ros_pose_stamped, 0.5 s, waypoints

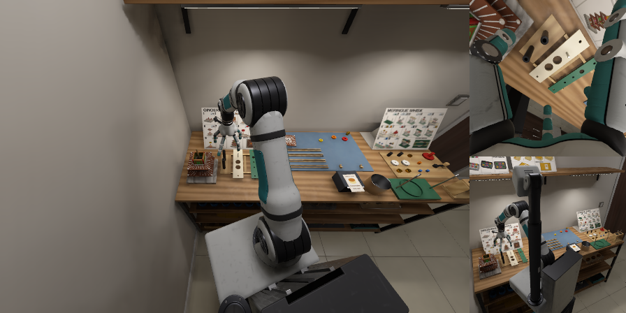R 637 -32 1075, -1 0 -100, -46 -89 1, 144, tips 0 -81 147, 110 -36 132, 47 64 147, -47 64 147, -113 -37 129. Base. Camera 14 161 1761, 58 -22 -79, -35 -94 0
pose: {position: {x: 0.6373, y: -0.0321, z: 1.0751}, orientation: {x: 0.971, y: -0.238, z: -0.003, w: 0.002}}
gripper: {position: 0.1436}
thumb: {thumb_x: 0.0000, thumb_y: -0.0805, thumb_z: 0.1468}
index: {index_x: 0.1098, index_y: -0.0355, index_z: 0.1320}
middle: {middle_x: 0.0465, middle_y: 0.0641, middle_z: 0.1470}
ring: {ring_x: -0.0471, ring_y: 0.0643, ring_z: 0.1471}
little: {little_x: -0.1132, little_y: -0.0370, little_z: 0.1288}
base: {forward: 0.0000, left: 0.0000, turn_left: 0.000}

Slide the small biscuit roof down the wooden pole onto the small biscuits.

pose: {position: {x: 0.6373, y: -0.0325, z: 1.0751}, orientation: {x: 0.971, y: -0.238, z: -0.003, w: 0.002}}
gripper: {position: 0.1440}
index: {index_x: 0.1140, index_y: -0.0372, index_z: 0.1276}
middle: {middle_x: 0.0467, middle_y: 0.0645, middle_z: 0.1469}
ring: {ring_x: -0.0474, ring_y: 0.0645, ring_z: 0.1470}
little: {little_x: -0.1133, little_y: -0.0371, little_z: 0.1286}
base: {forward: -0.0074, left: -0.0189, turn_left: 0.000}
